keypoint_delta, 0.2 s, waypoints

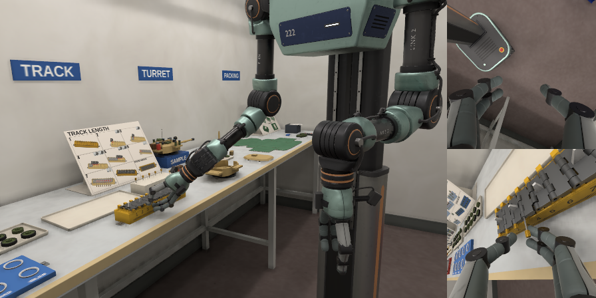R -250 391 1029, -77 64 1, 54 64 55, 14, tips 0 -16 145, 12 16 147, -12 15 147. L 217 338 585, 4 100 2, -6 2 -100, 62, tips 0 40 146, 12 -39 147, -12 -39 147. Base. Camera 441, 0 20 98, 100 3 0

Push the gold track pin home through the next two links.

R519499489502503502497497497t500500500i500499500m500499500 L500500500501500504500500495t500500500i500501500m500500500 B500500500
